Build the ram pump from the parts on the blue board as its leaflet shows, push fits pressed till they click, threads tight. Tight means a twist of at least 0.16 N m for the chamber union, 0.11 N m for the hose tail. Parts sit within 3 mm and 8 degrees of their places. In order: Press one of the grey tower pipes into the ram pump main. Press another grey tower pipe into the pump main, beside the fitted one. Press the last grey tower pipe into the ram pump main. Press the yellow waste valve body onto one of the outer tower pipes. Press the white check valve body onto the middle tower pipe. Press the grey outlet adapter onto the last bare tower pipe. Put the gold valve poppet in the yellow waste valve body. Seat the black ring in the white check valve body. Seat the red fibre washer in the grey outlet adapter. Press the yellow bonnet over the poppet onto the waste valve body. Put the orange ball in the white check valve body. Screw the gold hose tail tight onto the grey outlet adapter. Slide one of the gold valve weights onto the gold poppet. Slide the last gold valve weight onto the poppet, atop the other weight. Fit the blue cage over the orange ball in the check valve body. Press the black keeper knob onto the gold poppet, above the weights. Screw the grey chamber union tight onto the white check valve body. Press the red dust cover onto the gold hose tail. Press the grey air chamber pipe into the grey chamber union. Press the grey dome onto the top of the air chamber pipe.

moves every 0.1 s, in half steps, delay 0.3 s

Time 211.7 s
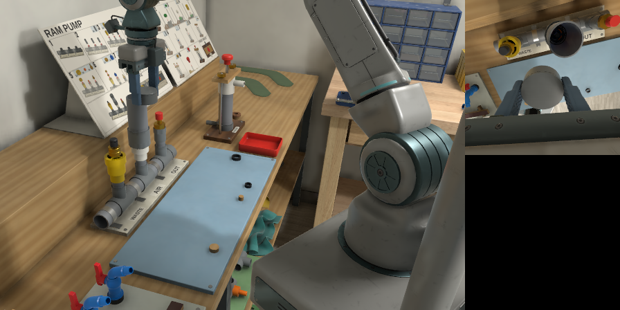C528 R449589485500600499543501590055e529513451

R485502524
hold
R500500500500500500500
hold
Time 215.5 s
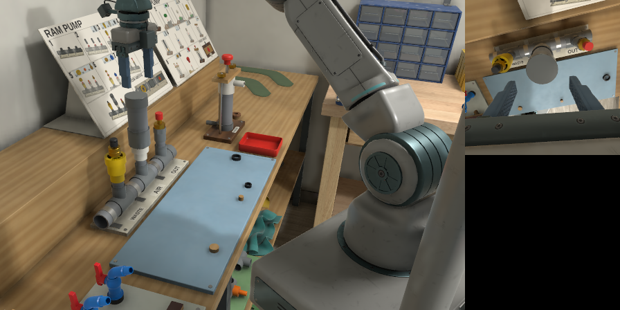C528 R448582493500600500542501591077e527516453

R598500468
R585500471
R565500480498500500500
R539500489
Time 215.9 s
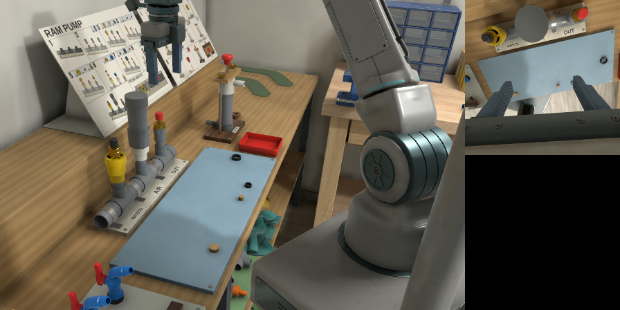C528 R467579487500600500542500591088e544502446

R517500495
R504500499500500500503
R498500500
hold
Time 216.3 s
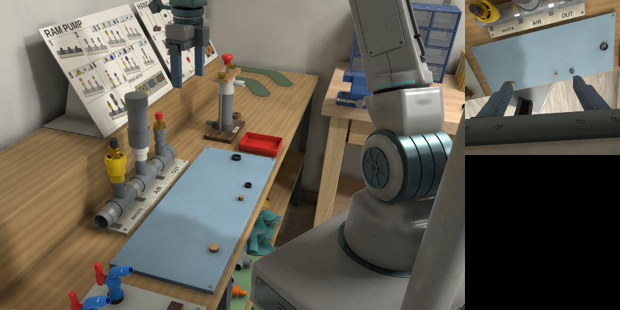C528 R477579485500600500542500591088e550497441

R500500500
hold
hold
hold
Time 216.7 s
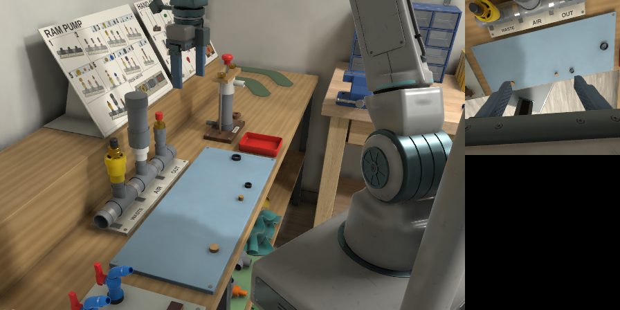C528 R477579484500600500542500591091e550497441

hold
hold
hold
hold
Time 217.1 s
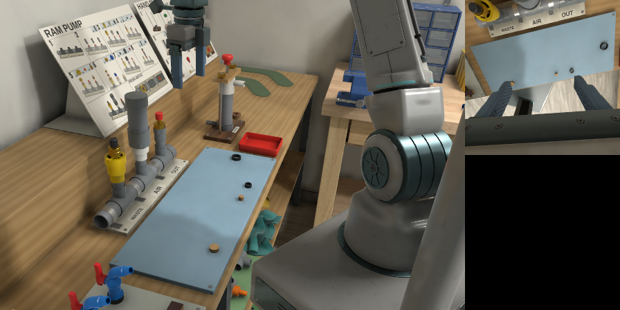C528 R477579485500600500542500591091e550497441

hold
hold
hold
hold
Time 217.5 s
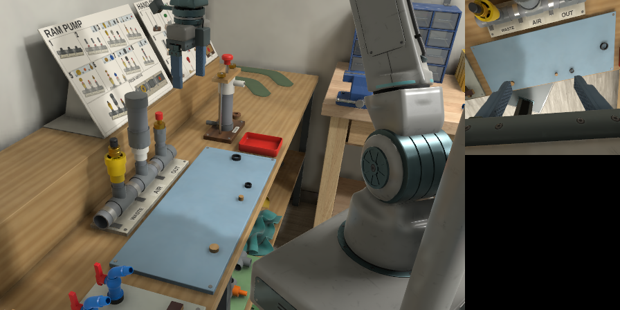C528 R477579485500600500542500591091e550497441

done
